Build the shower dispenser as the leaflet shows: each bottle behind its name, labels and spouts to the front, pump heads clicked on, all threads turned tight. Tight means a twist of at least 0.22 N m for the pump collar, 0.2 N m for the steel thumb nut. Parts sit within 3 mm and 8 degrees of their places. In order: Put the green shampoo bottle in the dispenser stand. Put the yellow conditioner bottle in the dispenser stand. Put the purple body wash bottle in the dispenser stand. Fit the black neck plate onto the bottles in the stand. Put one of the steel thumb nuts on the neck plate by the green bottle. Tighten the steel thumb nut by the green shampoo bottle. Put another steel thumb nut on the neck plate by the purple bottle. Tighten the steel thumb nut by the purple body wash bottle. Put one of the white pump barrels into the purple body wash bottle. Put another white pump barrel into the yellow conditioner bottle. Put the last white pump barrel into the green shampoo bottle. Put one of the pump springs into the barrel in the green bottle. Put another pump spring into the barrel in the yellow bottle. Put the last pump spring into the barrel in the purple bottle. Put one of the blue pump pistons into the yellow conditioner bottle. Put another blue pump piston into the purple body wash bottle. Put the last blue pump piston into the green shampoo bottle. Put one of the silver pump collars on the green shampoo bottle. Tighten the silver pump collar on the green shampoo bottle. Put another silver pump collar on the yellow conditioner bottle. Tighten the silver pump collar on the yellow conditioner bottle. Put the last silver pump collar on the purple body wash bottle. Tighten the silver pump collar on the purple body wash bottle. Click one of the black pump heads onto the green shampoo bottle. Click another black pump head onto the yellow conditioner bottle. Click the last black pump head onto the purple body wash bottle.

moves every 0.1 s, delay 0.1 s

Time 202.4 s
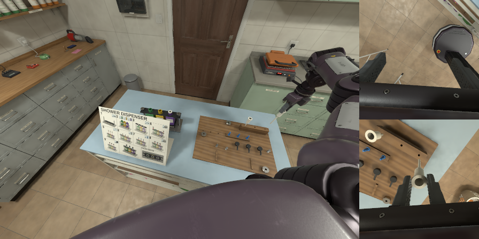C552 R646627364500600500594500535025e606549302 L364578259500600500595500530110e398500191 E483552

R499488498
R499496499
hold
hold
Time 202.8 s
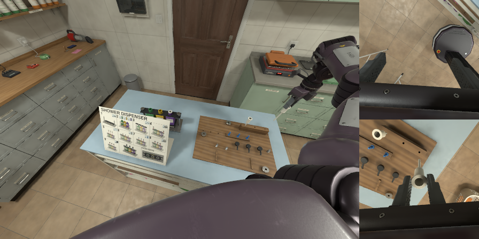C552 R646621364500600500594500535025e606545303 L364579259500600500595500530110e398500192 E483552

hold
B501502500
B502504500
B503505500
